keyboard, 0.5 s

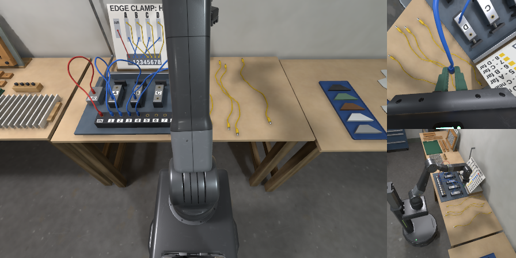R 35 394 717, 2 100 -4, -83 4 56, 12. Base. Head 0 55. Camera 1514, 0 82 57, 100 0 0

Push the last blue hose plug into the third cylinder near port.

> a118 f5 s8 k14 q7 j8 x12
